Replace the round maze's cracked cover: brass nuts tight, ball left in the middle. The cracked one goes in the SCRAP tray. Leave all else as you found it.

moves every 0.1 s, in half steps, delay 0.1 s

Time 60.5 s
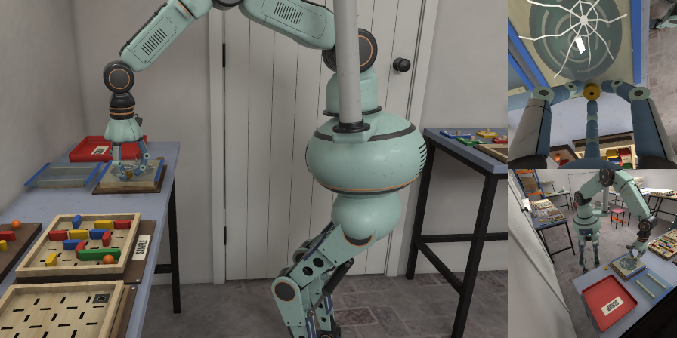C520 R419603517500600500561500421032t500476647i521512646m479512647e484486540

R500500500500620500500
R500500500500620500500
R500500500500616500500
R500500500502620500500
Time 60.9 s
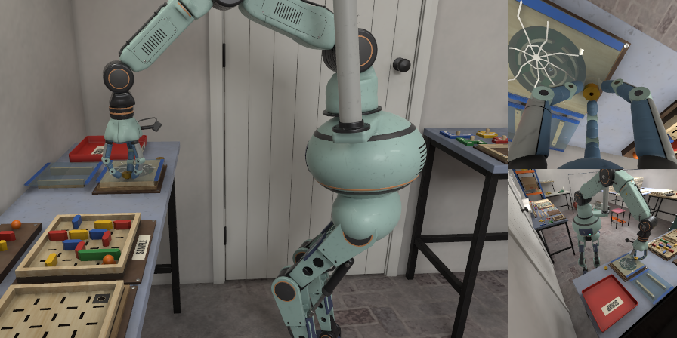C520 R419603517500600500488500401032t500476647i521512646m479512647e484486540

R500500500502620502500
R500500500500620502500
R500500500500616500500
R500502500500620500500
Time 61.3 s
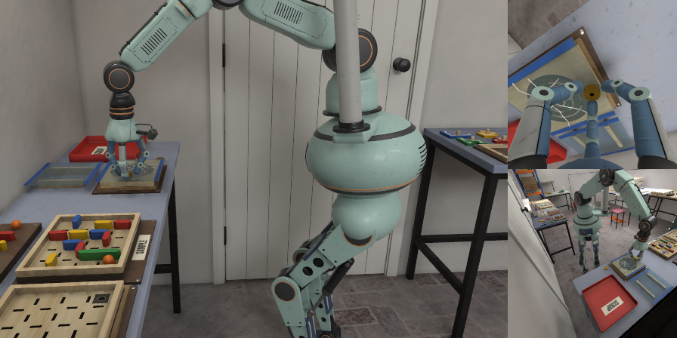C520 R419603517500600500409500458032t500476647i521512646m479512647e484486540

R500502500500618502500
R500500502500616502500
R500498500500618500500
R500500500500620500500
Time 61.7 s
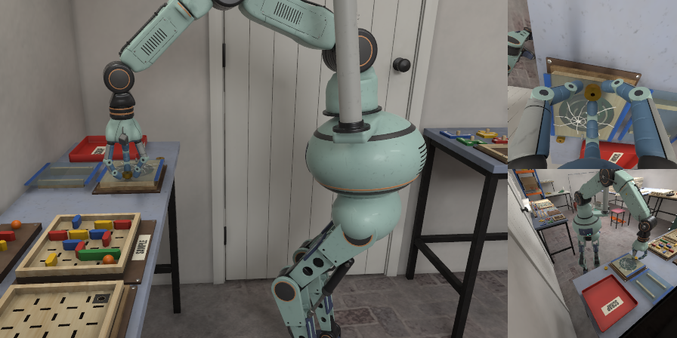C520 R419603517500600500410500544032t500476647i521512646m479512647e484486540

R500500500502620500500
R500500500502618500500
R500500500500620502500
R500502500500618502500
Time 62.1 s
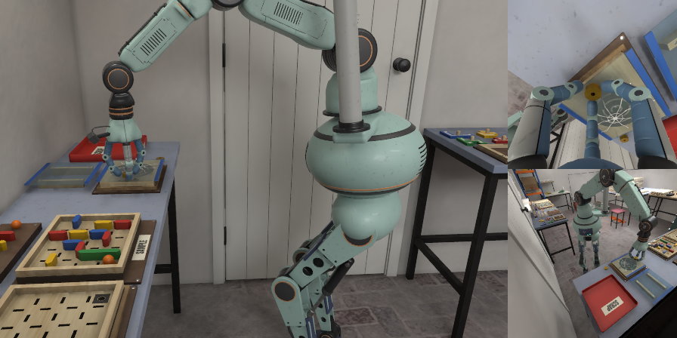C520 R419603517500600500480500598032t500476647i521512646m479512647e484487540

R500502500502620500500
R500502500502618500500t500505500i496498500m504498500
R500502500502620502500
R500500500500610502500t500505500i496498500m504498500
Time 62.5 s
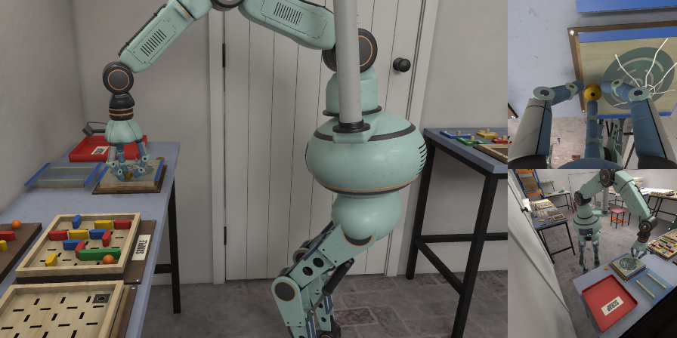C520 R419603517500600500555499583028t500478647i519511646m481511647e484487540

R500500500500568500500t500505500i496498500m504497500
R500500500500524500500t500500499i500500501m504497500
Rt500502499i499499499m501499499
Rt500505498i494497497m505497497
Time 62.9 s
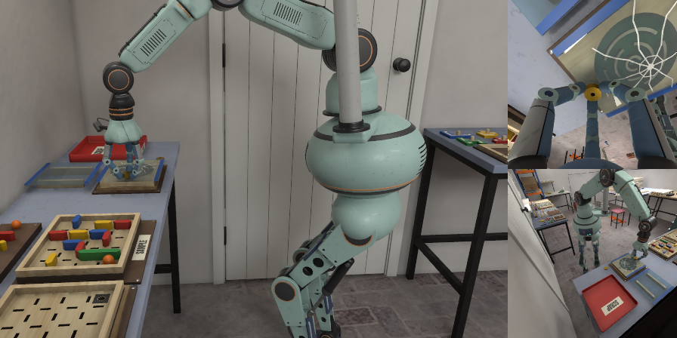C520 R419603517500600500584500554024t500480647i518510647m484509647e484487540

R500500500500492500500t500508497i490495495m507496496
R500500500500450500500i491496496
R502500500500406500500
R502500500500386498500i492494496m508496496
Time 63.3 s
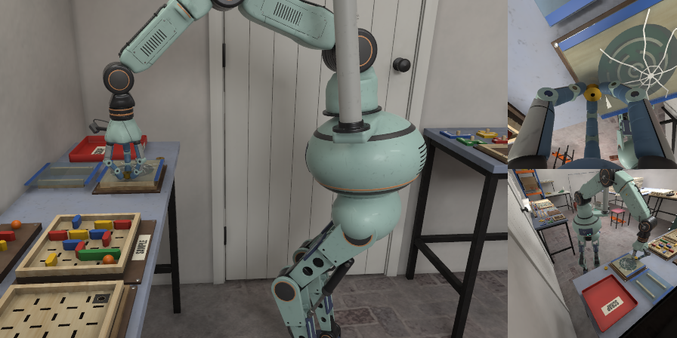C520 R419603517500600500568500573022t500481646i516510646m484508646e484487540

R500498500500380498500t500508497i491493496m509496496
R500498500500380500500t500509496i490493495m511496495
R500500500498382500500i490492495
R500498500498382498500
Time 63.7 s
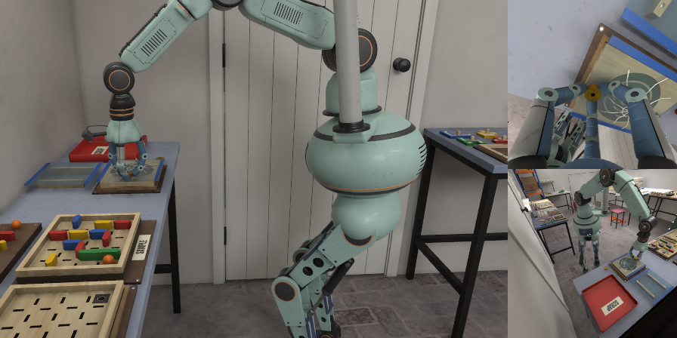C520 R419603517500600500485500599021t500482646i516510646m484508646e484487540

R500498500500384498500t500508497
R500500500500382500500
R500498500498380500500
R500498500498380498500
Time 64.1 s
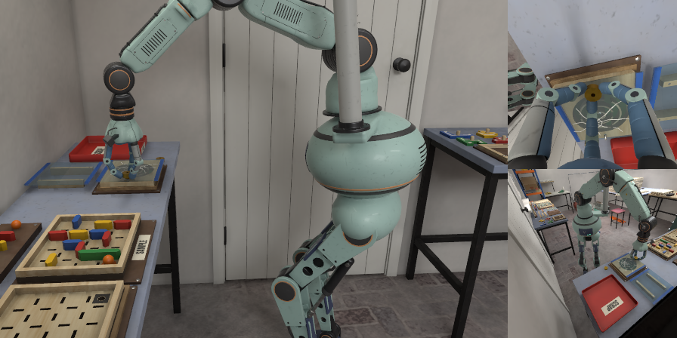C520 R419603517500600500414500551021t500482646i516510646m484508646e484487540

R498500498500380498500
R500500498500380500500
R500498498500382500500i491491495m512497495
R500498498500382498500
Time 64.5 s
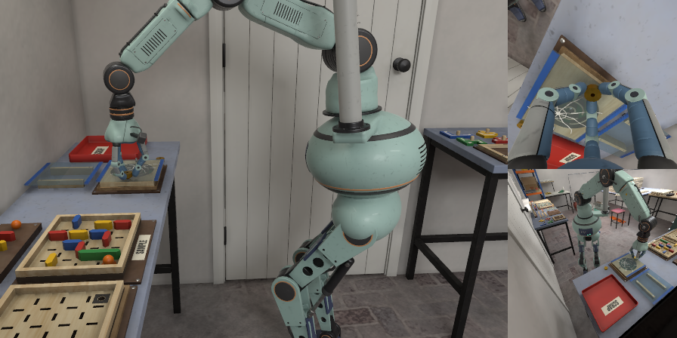C520 R419603517500600500411500454021t500482647i516510646m484508646e484487540

R500500498500380498500
R500500498498380498500
R502498498498380498500
R502498498500380500500
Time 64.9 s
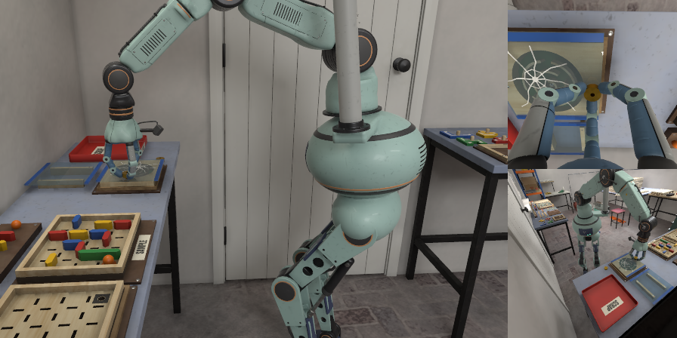C520 R419603517501600500482500402021t500481647i516509646m484508646e484487540

R502500498500382500500
R502500498500382498500
R502498498500380498500
R502498498500382498500
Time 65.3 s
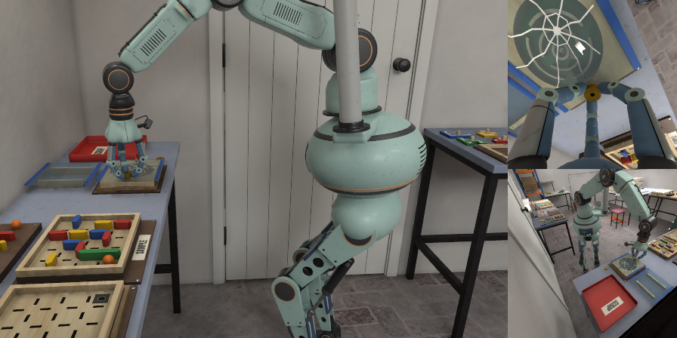C520 R419603517500600500566500425021t500481647i516509646m484508646e484487540

R502500500498382498500t500507497i493494496m509498496
R502500500498380500500t500502499i497498499m503499499
R502498500500388500500t500499500i501501500m499501500
R502498500500432500500t500497500i502501500m497502500
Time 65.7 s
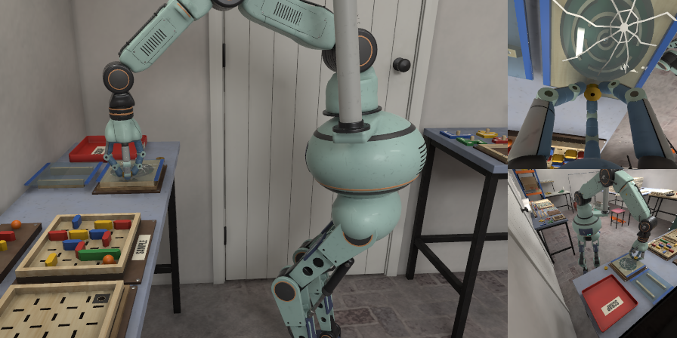C520 R419603517500600500600500503023t500480647i517510647m484508646e484487540

R500500500500478500500t500496500i504502500m496503500
R500500500500496500500m497502500
Ri502501500
R500500500500508500500m499501500
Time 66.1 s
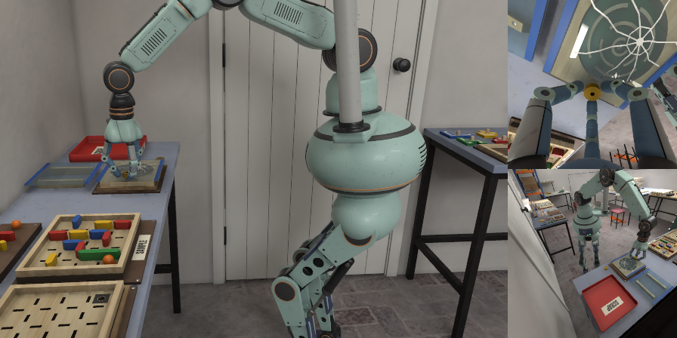C520 R419603517500600500599500513031t500476647i521512647m480511646e484486540

R500500500500546500500m499501500
R500500500500588500500
R500498500500606500500
R500498500500610500500
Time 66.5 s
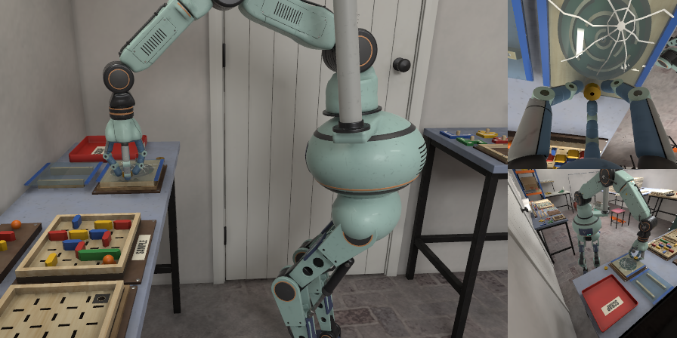C520 R419603517500600500591500459032t500476647i521512647m479511646e484486540

R500500500502608500500
R500500500502610500500
R500500500500608502500
R500500500500608502500
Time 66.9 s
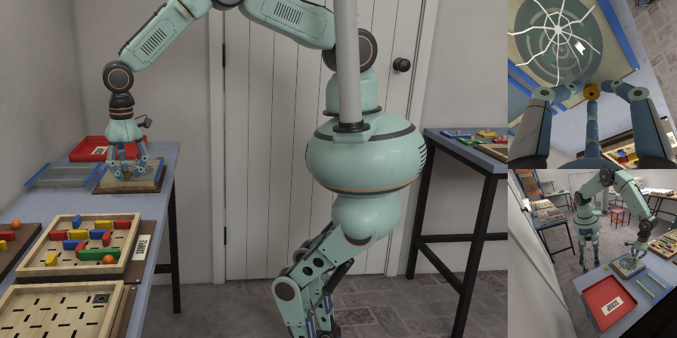C520 R419603517500600500533500405032t500476647i521512647m479512646e484486540

R500500500500610500500
R500500500500610500500
R500500500502610500500
R500500500502610500500
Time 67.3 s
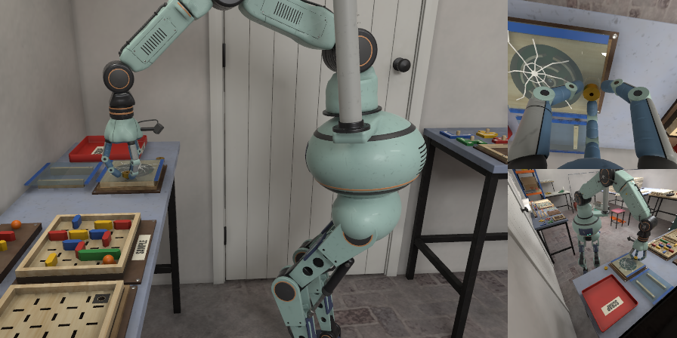C520 R419602517500600500451500413032t500476647i521512647m479512646e484486540

R500502500500608502500
R500500500500608502500
R500500502500608500500
R500500500500610500500
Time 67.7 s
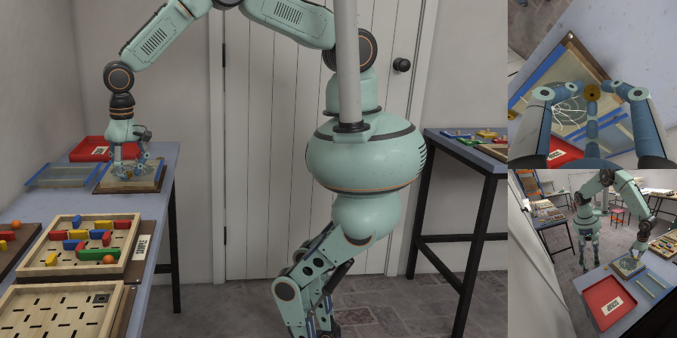C520 R419603517500600500406500467032t500476647i521512647m479512646e484486540

R500502500500608502500
R500500500500608502500
R500500500500608500500
R500502500500610500500t500506500i495497500m504498500
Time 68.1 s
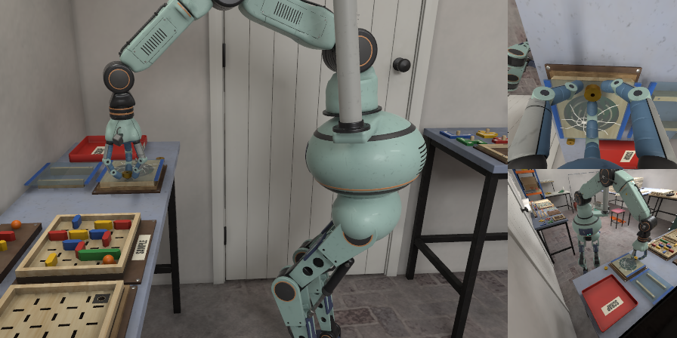C520 R419603517500600500412500547032t500476647i521512647m479512646e484486540

R500502500502608500500
R500502500502602500500t500506500m504498500
R502500500500564502500t500506500i499500500m504498500
R502500500t500502499i497499499m501499499
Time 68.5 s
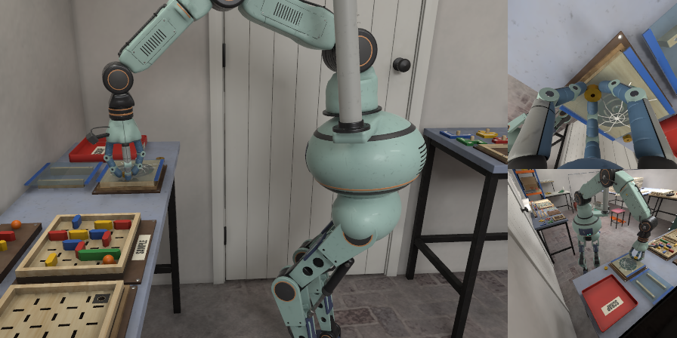C520 R419603517500600500471500596024t500482648i518510647m482511647e484487540

R500500500500504500500t500504497i492497496m505496497
Rt500508496i488494494m509494495
Rt500509495i486493493m511493494
R500498500500492500500t500506497i491495496m508496496
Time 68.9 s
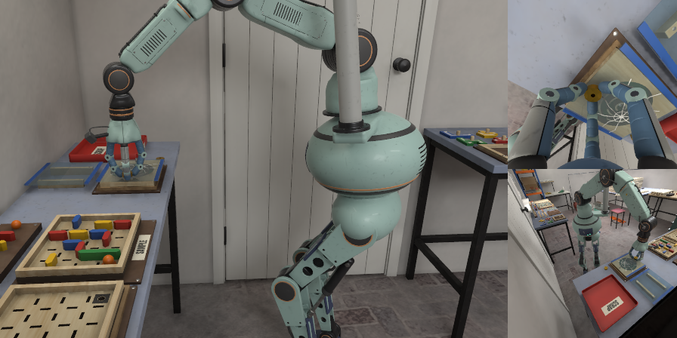C520 R419603517500600500473500596022t500483646i517509646m483510646e484487540

R500498500500454500500m507496497
R500498500500412500500t500506498
R500498500500394500500
R500498500500392498500t500507497i491493496m509496496
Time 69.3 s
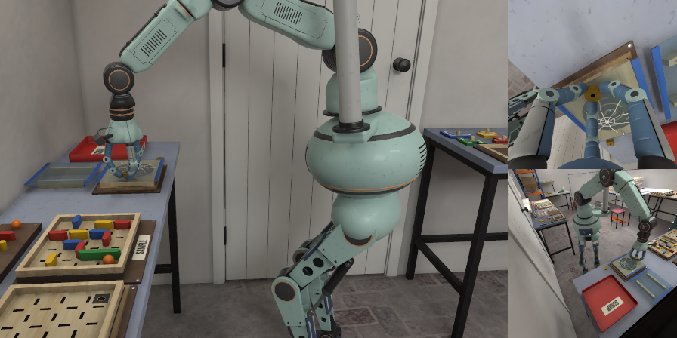C520 R419603517500600500426500567022t500483647i517510647m483509646e484487540

R500500500500392498500t500508496i490492495m511496495
R500500500498390498500t500509496i489492494m512495495
R500498500498390500500
R500498500500390500500i489492494
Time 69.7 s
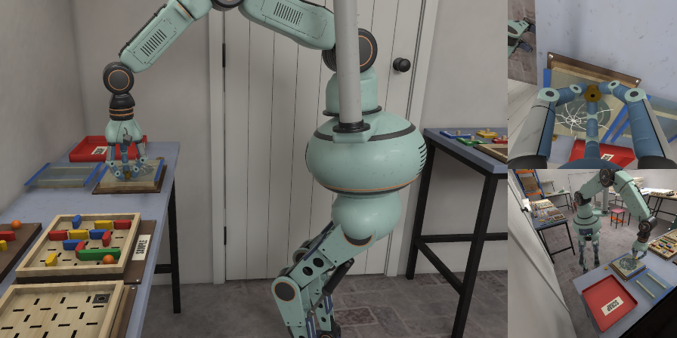C520 R419603517500600500400500503021t500483646i516510646m483509646e484487540

R500500498500388500500
R500500498500390498500
R500498500500392498500
R500500498500390498500i490491495m512496495
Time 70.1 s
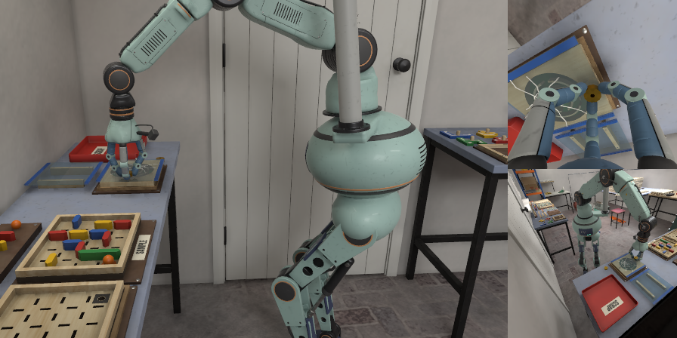C520 R419603517500600500439500421021t500482647i516509646m483509646e484487540

R500500498498390498500
R500500498498392498500
R502500500500390500500
R502500498500390500500
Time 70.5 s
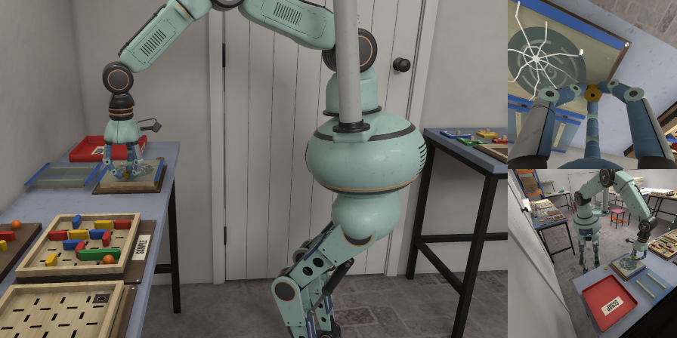C520 R419603517500600500506500400021t500482647i517508647m484510646e484487540

R502500498500388498500
R502500500500390498500
R502500500500392500500
R502500500498392500500
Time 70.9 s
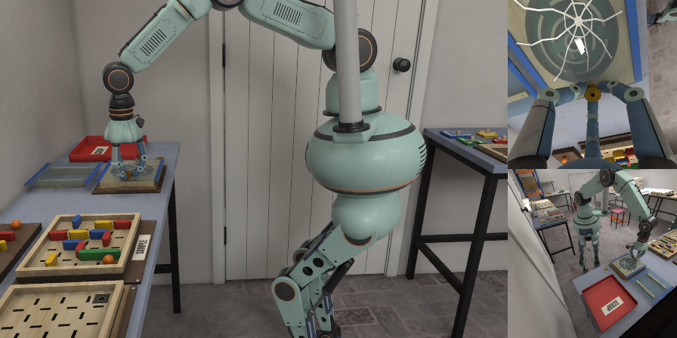C520 R419603517500600500585500447021t500482647i518508647m484510646e484487540

R502500500500392498500i488494494m510494495
R502500500500398498500
R502494500500438500500
R500490500500478500500
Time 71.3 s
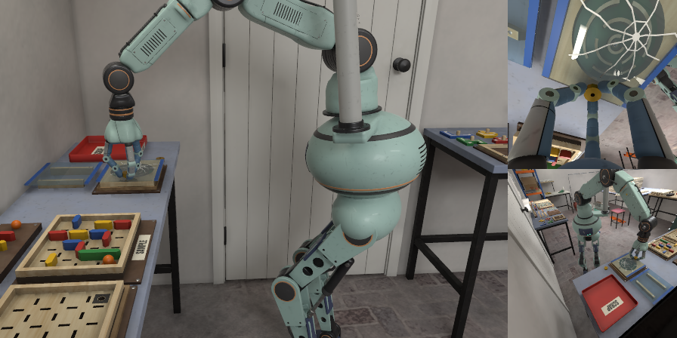C520 R419603517500600500599500512021t500482647i517508647m484510646e484486540

R500490500
R500492500t500507497i491496496m506496497
R500494500
hold
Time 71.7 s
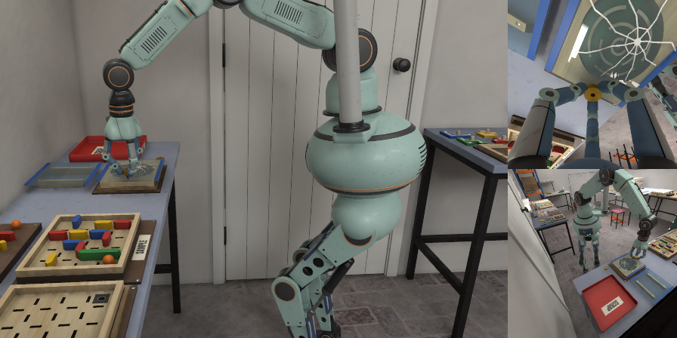C520 R419601517500600500599500514022t500482647i517509647m484510646e484486540

Ri491495496
hold
R500498500
R503488495
R511478486500504500500
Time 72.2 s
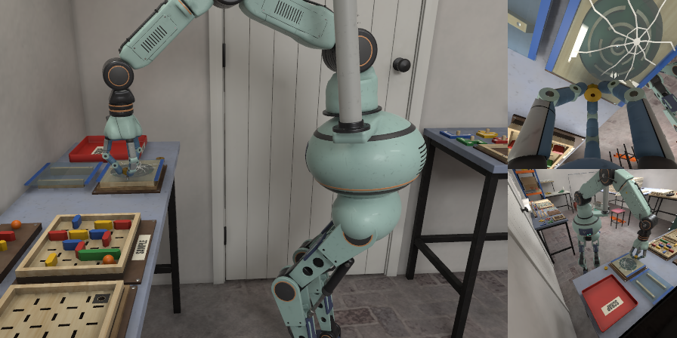C520 R419601517500600500599500513022t500482647i517509647m483510646e485485540

R528482459500510500500
R544496434500516500500
R547518427500518500500
R543538436498516500500
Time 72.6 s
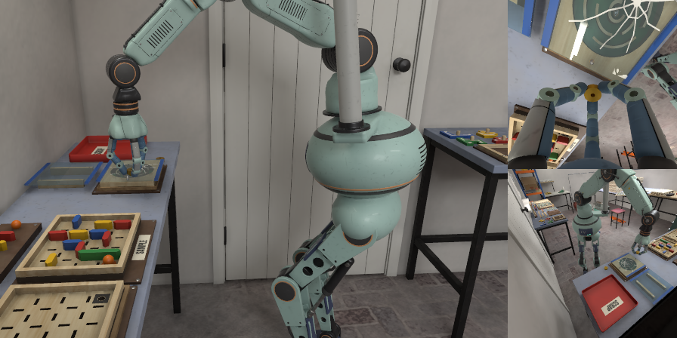C520 R428599504500600500600500503022t500482647i517509647m483510646e488481533

R525552463
R509556488500502500500
R500542500
R500524500t500505498i494496497m505497498
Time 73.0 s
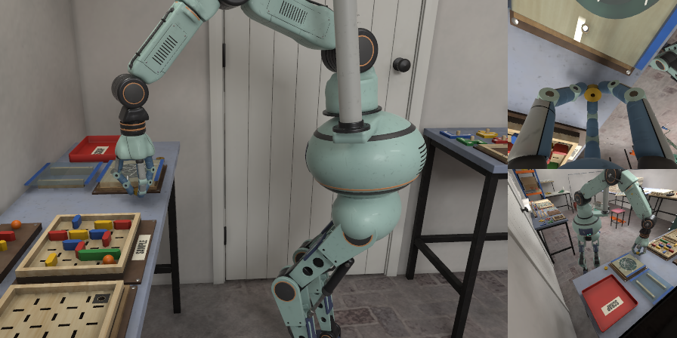C520 R431609500500600500600500499022t500482647i517509647m483510646e487486530

R500510500t500502499i498498499m502499499
Rt500499500i501501500m499501500
Rt500497500i503502500m497502500
Rt500495500i504502500m496502500
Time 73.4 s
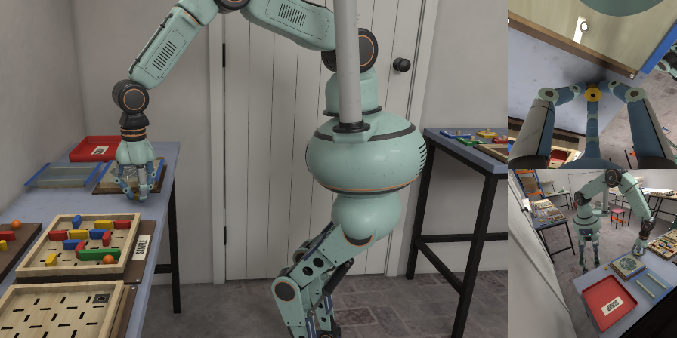C520 R431612500500600500600500499025t500481647i519510647m482510647e486488529

hold
Ri502501500m499500500
Ri500501500
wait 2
R500486500t500497500i501501499m497502500
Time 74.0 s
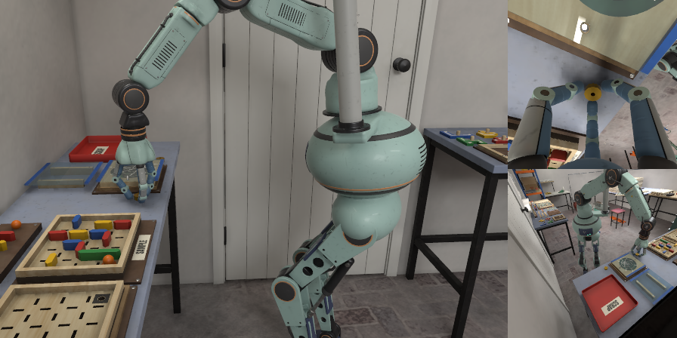C520 R431611500500600500600500499032t500476647i521512647m480512646e486488529

R502470502
R505452513505498507500
R510446527513494515500t500506500i496498500m504498500
R516458545525488526500t500506500m504498500
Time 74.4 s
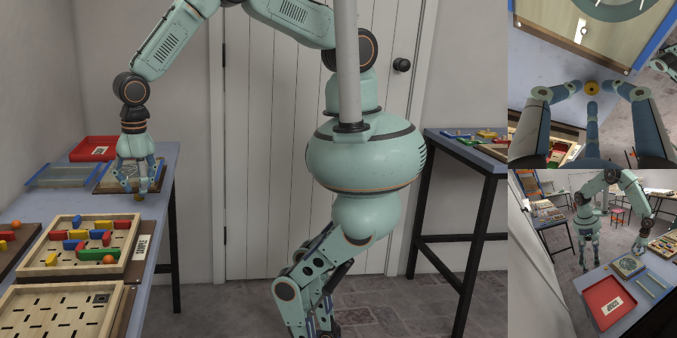C520 R431605501498600501600502500036t500474647i522512646m477513646e488483531

R522478556533484534500t500506500m504498500
R525488561539482538500t500505500i496498500m504498500
R525490563541480538500i496498500m504498500
R524490565543482536500t500501500i499500500m501499500
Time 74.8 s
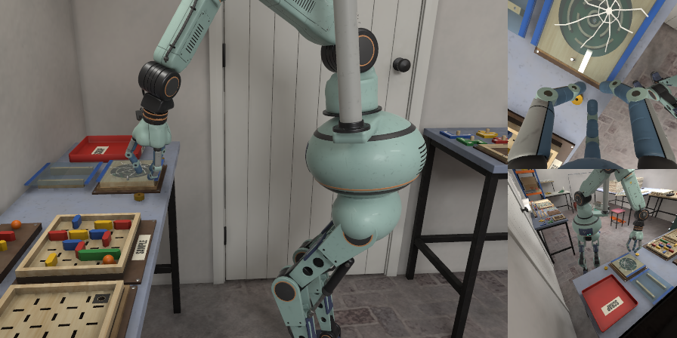C520 R436599515470592525595527516023t500482647i517510647m482511647e497470530

R524490565543484534500t500510496i489493495m511493495
R523492563545484535500t500500499i499499500m502499500
R521498560545486535500t500499501
R519512552540490530500t500495502
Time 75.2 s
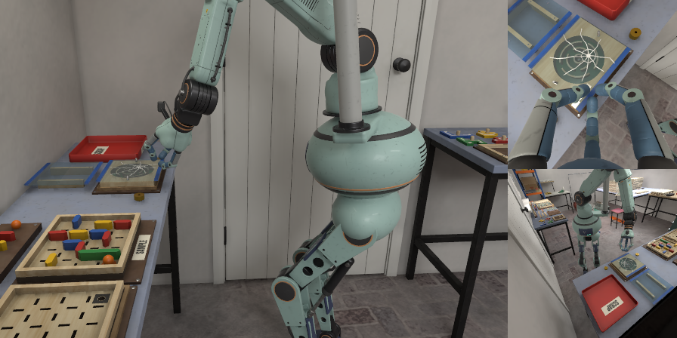C520 R440596530444569546583541539012t500486645i512506645m488507645e497473525

R515524542534492524500
R508532527519496515500
R504532511507498506500
R501518504
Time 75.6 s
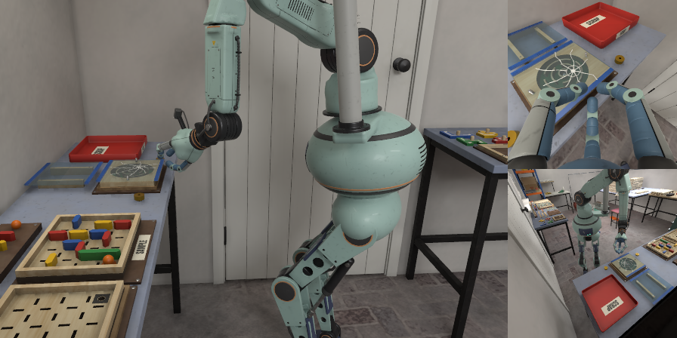C520 R443601538433550554574544551018t500483647i515508646m486508646e491485521

hold
hold
hold
hold
R497512503
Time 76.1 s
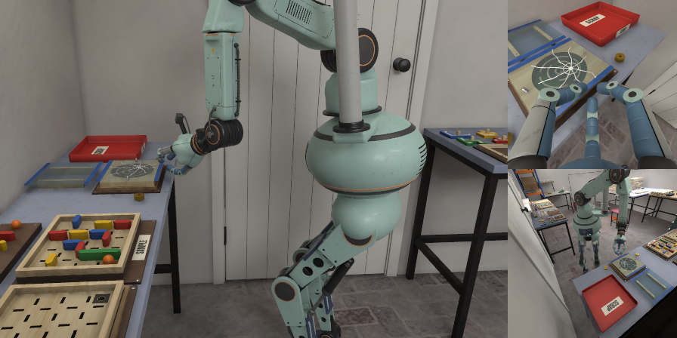C520 R443602539433550554574544551018t500483647i515508646m486509646e491485520

R495524505
R489522502
R484512498
R484506498
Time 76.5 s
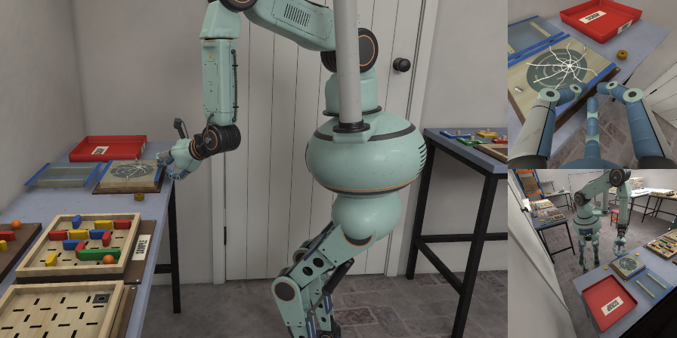C520 R441606539433550555574543551018t500483647i515508646m486509646e489489521

R484502498
R486498499
R490494498
R494490499
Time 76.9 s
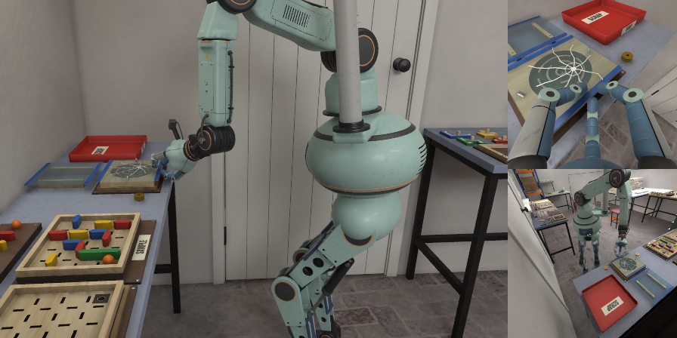C520 R438606539433550554574543551018t500483647i515508646m485509647e489489521

R496486499
R496484501m500499500
R492486500
R490490500502500502500m500498500
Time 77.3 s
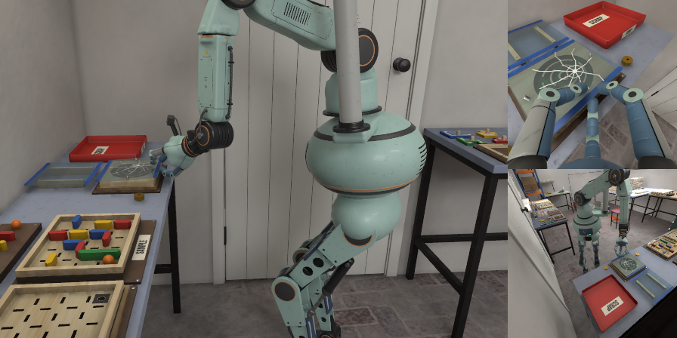C520 R437603539433550554574544551019t500483647i515508646m485510647e489487522

R488494497505500505500
R490498498506500508500m501498499
R491500496508500510500t500501500i499500500m502499499
R493500496510500510500t500510495i488493493m514492492
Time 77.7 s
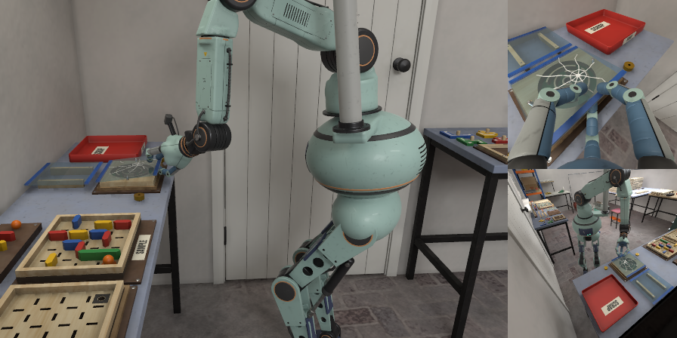C520 R434602538430544557572545553018t500483647i515508646m485509647e489490521

R497500497510500510500t500523486i472484479m529484479
R498500498506500508500t500532476i463479463m538478462
Rt500526480i467485468m535480464
Rt500523484i470487473m531481470
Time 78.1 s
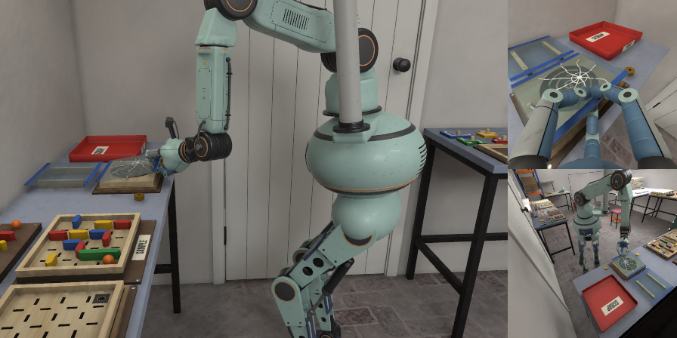C520 R433602538428537559569546555000t500493641i507500641m493505643e488494519

Rt500526480i467485467m534479463
Rt500527479i466484466m535479462
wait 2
R502498498503500505500
R505494495508500510500
R507492495511500513500
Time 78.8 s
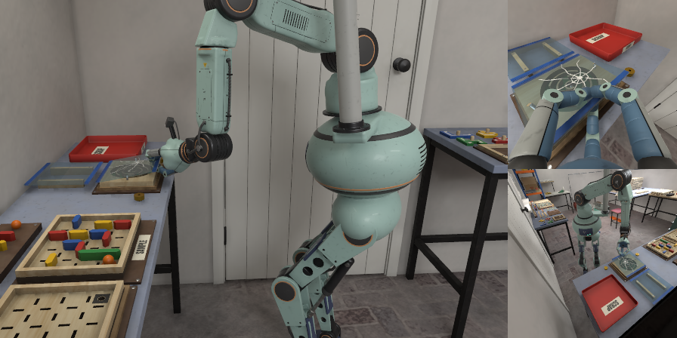C520 R434601538427534559568548556000t500493641i507500641m493505643e488496517

R505490497511500513500i466485465
R502486498509500512500
R502478498510500510500
R500472500506500508500m533478463
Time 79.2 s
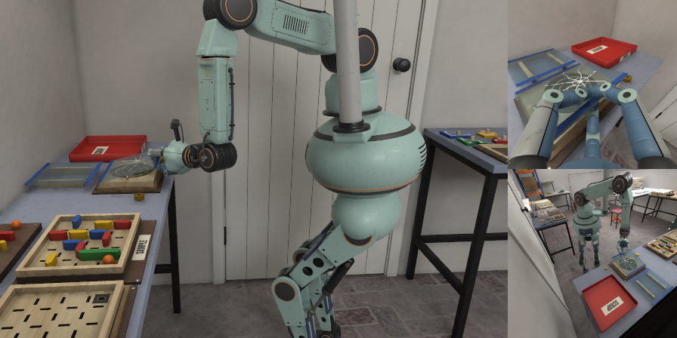C520 R435598537424522562563549560000t500493641i506500641m494505642e488499515

R500466500505500505500
R500462500
R500462500
R500464500
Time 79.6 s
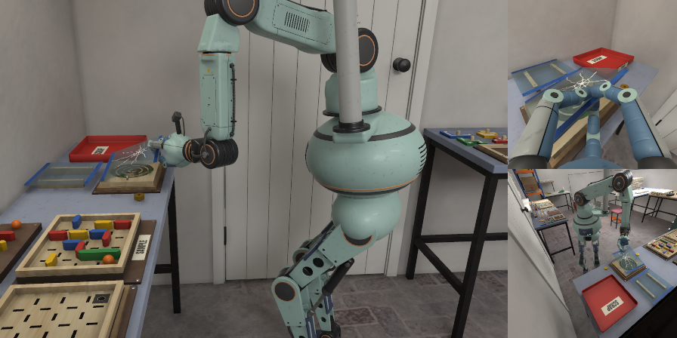C520 R435591537424518562561549562000t500493641i507499641m495506642e490493516

R502474500
R500484500
R498490500
hold
